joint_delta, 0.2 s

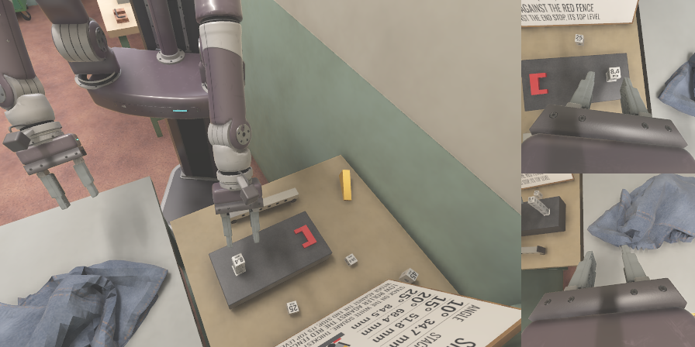R joints -9 4 28 115 110 18 50, 481 -54 205, 55 38 -74, 56 -83 -1, 46. L joints 12 1 52 89 133 -2 49, 523 291 154, 57 15 -81, 25 -97 0, 46. Torso joints 683. Base. Camera 749 323 701, -59 -1 -81, -6 100 4

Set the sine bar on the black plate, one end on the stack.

R500499501500501500499500 L562580353644415622452500 B500500500
